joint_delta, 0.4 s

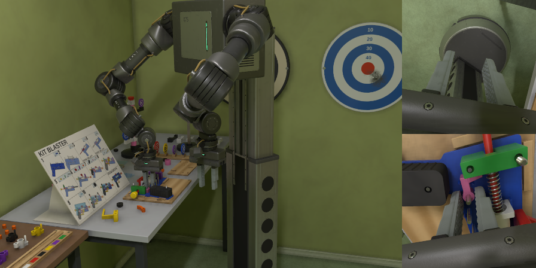R joints 47 28 -116 102 -47 -46 112, 255 -198 34, 0 0 -100, 66 -75 0, 17. L joints 67 34 -124 133 -65 -45 29, 249 250 181, 0 0 -100, 42 -91 0, 37. Torso joints 931. Base. Camera 992 1447 716, -50 -83 -25, -85 52 -3

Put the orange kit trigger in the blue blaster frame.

R527506507560435489571500 L499501500498502500496500 T501 B500500500
